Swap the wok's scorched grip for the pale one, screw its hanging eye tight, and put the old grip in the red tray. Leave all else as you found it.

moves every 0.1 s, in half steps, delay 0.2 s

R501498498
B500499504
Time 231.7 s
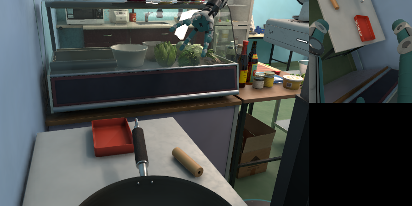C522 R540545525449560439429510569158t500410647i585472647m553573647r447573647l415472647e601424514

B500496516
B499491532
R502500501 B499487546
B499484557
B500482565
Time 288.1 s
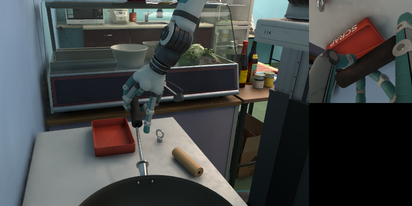C522 R487584435453587516413458475029t500476646i595469643m513518646r488518646l411471645e563441448

R458496549492498488500i505499497m497491496r503490496
R460498546492498488500
R462500542492496488500
R462502540494496489500
R462508536492498488500
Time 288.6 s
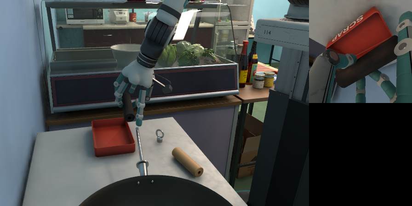C522 R478583445461592510410465476029t500476646i598468641m513518646r488518646l411471645e558443457

R464512532492498488500
R463514529492496488500
R463528523489496484500
R460558515488494482500
R466582507488494484500
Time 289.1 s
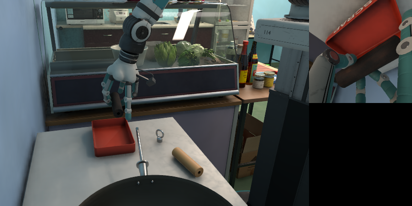C522 R468587453472596503407474475029t500476646i600468640m513518646r487518646l411471645e550452465

R479590504491498490500t500513493m498491496r502490495
R491578500
R500558500500500500500
R502540501
R502526501
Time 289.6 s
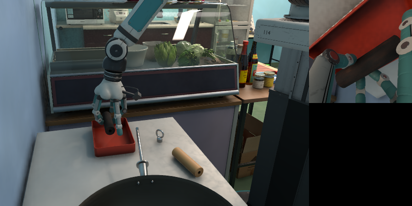C522 R461608454483598496405483474029t500476646i600468640m514518646r487518646l411471645e542473467

R502516501
hold
hold
hold
hold
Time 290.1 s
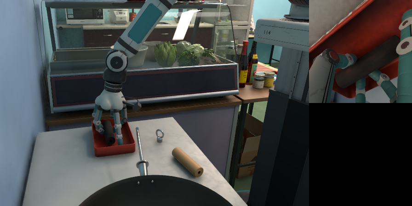C522 R461614454483598496405482474029t500476646i600468640m514518646r487518646l411471645e541477467

Rm498491496r501490496
R503498499
hold
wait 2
R502498501498500499500t500508497m499495498r501495498
R502498501498502499500t500501500m500499500r500499500
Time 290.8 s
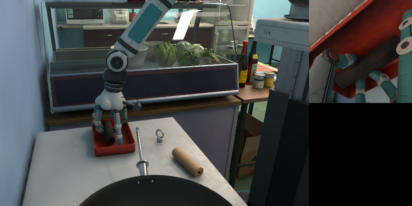C522 R461614454483598496405482474029t500476646i600468640m514517646r487517646l411471645e541477466

R502498501t500499500m500501500r499500500
Rm501501500r499501500
Rt500500499
Rt500500499m501501500r499501500
R502498501t500496499i501500499m503504500r497504500l498500499
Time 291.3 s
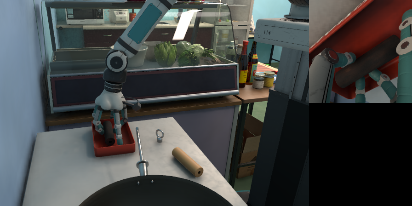C522 R461614454483598495405483475033t500473647i600468640m514519646r486519646l411471645e541477467

R502494501t500493500i506498495m504506500r495506500l489496494
R508470501500498500500t500495500i509497493m504506500r496506500l487496492
R514440502i509497493l484495490
R529418498501496498500i506498495
R550418491i507497493r499501501l493497495
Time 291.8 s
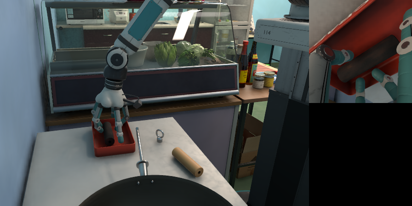C522 R463608454483598495405482474047t500467646i605466636m519525646r482525646l398467637e542471467

R573444478502494496500m500501501l494498495
R592474464503490493500
R601494455504488491500i503499498
R602500453503490493500
R598502447503490493500
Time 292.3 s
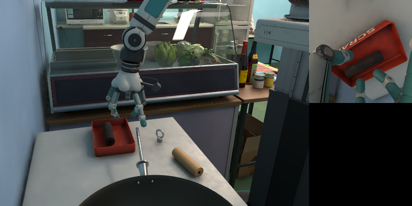C522 R483596447488599496406487467049t500467646i612463629m519527647r481526647l388464630e550452462

R592502440501490492500l499500499
R588502434501490492500
R584502430501490492500
R579502426503490493500
R578502423502492495500
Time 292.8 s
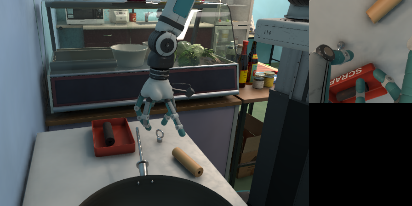C522 R508597431494600498409494458049t500467646i613463629m519527647r481526647l387464629e558445451

R576500422501492494500
R571504424501492494500
R554520443500494496500
R534534467500496496500
R515524487
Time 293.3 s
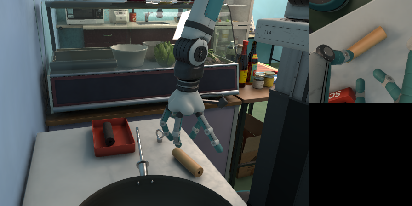C522 R527599411499600500412499452049t500467646i613463629m519527647r481526647l387464629e565445437

hold
R501498503
hold
hold
R499498502
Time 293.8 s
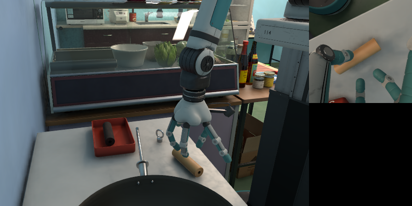C522 R529603409500600500413500451049t500467646i613463629m519527647r481526647l387464629e565448435

R498498504
R498498504
R498498504
hold
hold
R501522503
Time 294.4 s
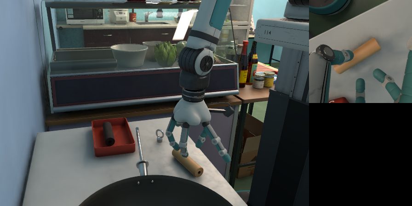C522 R528603409500600500413500451049t500467646i613463629m519527647r481526647l387464629e565448435

R502546501500502500500
R502556501
R499550502
R501530503
hold
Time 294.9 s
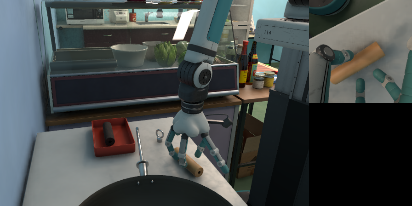C522 R528614409501600500412501452049t500467646i613463629m519527647r481526647l387464629e561457432

hold
hold
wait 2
R500502504t500502501m498496500r503497500
R500506504t500504501m497495500r504495500
R501508503t500505500m497495499
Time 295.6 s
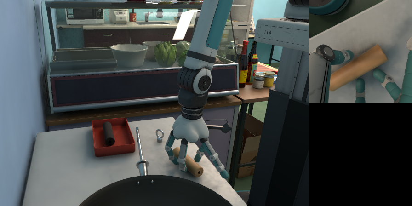C522 R528615409500600500412500452049t500467646i613463629m519527647r481526647l387464629e560458432

R501506503t500506500m496495500r504495500
Rt500506500m497496500r504495500
Rt500505500m497496500r504495500
Rt500501500m496495500r504495500
Rt500504498m498497498r502496498l501500501
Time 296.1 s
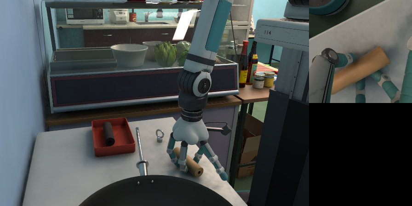C522 R529617409500600500412500452033t500475647i613463629m514520647r486520647l387464629e560459431

Rt500510495i497501503m496494496r504493495l505501504
Rt500516492i494502505m494491494r506490493l506502505
Rt500516492i494502505l506502505
Ri494502505m495491495r506490494l506502505
Ri494502505m495490495l506502505
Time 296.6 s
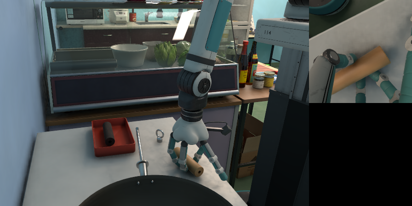C522 R528617409500600500412500452028t500476647i609464633m512518646r488518646l392465633e560460431

Ri494502505r505489495l506502504
R501492503i494502504l506502504
R501484503i495502504m496490495l506502504
R499468502499502502500i496502503l507502504
R495454506501502503500i497501502r504489494l507502504
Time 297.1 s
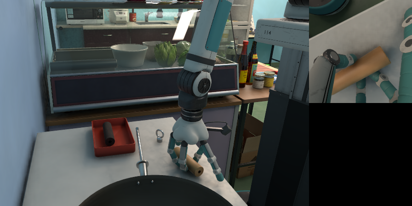C522 R528616409500600500412500452028t500476647i600467640m512518646r488518646l401468640e560458432

R477434518502504510500i500500499l506502503
R458426531503508517500i501500499l505502502
R440436541504512521500i498501501
R431452546506514525500i495502503
R428460549508516527500
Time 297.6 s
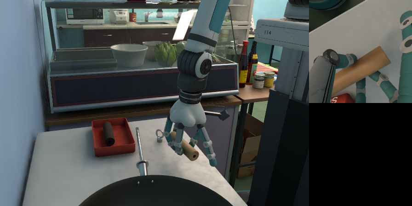C522 R521601413491600502410493456028t500476647i598468641m512517646r488517646l410471645e564446438

R429462547508514527500
R428462549506514527500
R423460549507516529500i498500501m497490495r503489495
R426462539507516529500
R433468518507514529500
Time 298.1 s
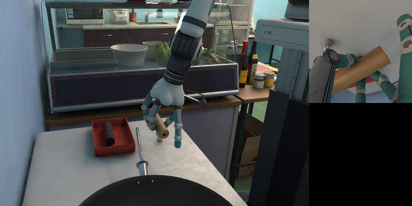C522 R501591426468594510409473468028t500476647i593470644m512517646r488517646l411471645e564442444

R452482499505510522500
R480496480
R499502478500502504500
Rm498490496r503489495
R503500499
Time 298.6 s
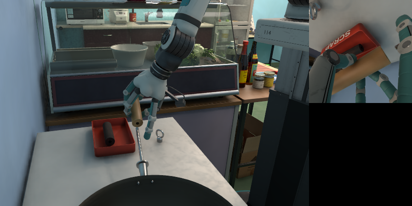C522 R488586427453587517413458474028t500476647i592470644m512517645r488517646l411471645e563444442

hold
hold
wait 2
R503498503t500516492m498490496r502488495
hold
hold
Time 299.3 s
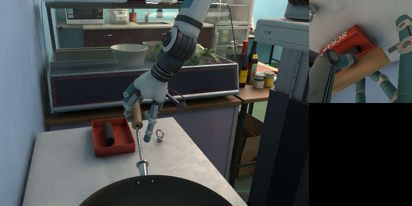C522 R488586426453586517413457475028t500476647i592470644m513517646r488517646l411471645e563444442

hold
R500500500
R498502499
R500500500501498498500
R501498503
Rm499489496r502488495
R501498503
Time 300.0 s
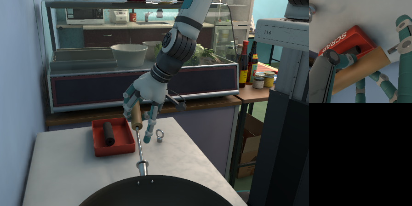C522 R488586426453587517413458474028t500476647i592470644m513517646r488517646l411471645e563444442

hold
R500500500
R499500497
R502500496
R502498495
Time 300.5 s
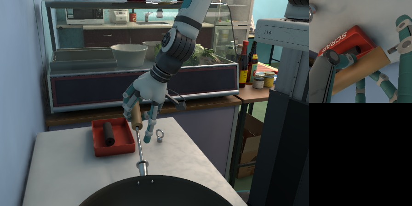C522 R488587426453587517413458474028t500476647i592470644m513517646r488517646l411471645e563445441

R503500493
R503500493
R502500496
hold
hold
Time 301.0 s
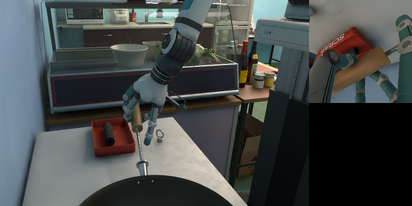C522 R488587423453587517413458474028t500476647i592470644m513517646r488517646l411471645e563445440

hold
R506504476m499489496r501488496
R509510451
R511516437
R512516433
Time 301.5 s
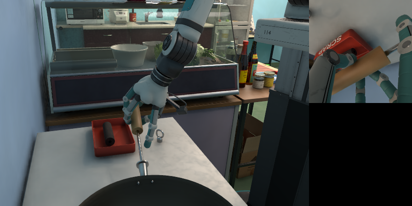C522 R489588418453587517413458474028t500476647i591470644m513517646r487517647l411471645e564447437

R513516431
R512516433
R512516439
R509514445
R507508459
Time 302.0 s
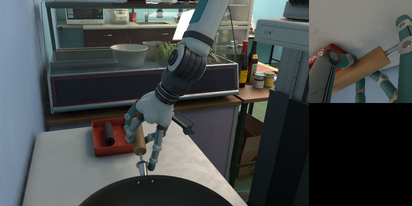C522 R492594400453587517413458474028t500476647i591470644m513517646r487517647l411471645e566455427

R506504476
R501500492497500501500
hold
hold
hold
